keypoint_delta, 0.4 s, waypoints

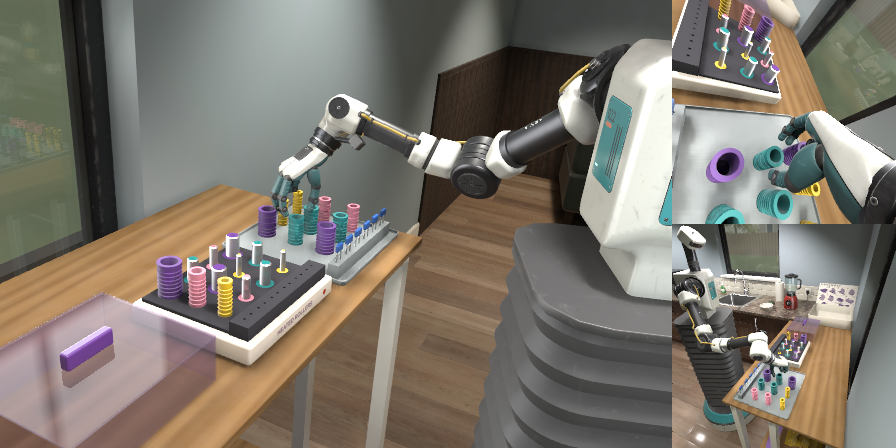R -47 514 1248, -1 100 0, -88 0 -47, 46, tips 15 16 125, 23 77 126, 7 78 125, -10 40 66, -22 39 60. Base. Camera 601, 3 40 92, 100 -7 0

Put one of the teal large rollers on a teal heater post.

R499525500490501495511501506t500507500i500494500m500495500r500500499l500500500 B500500500
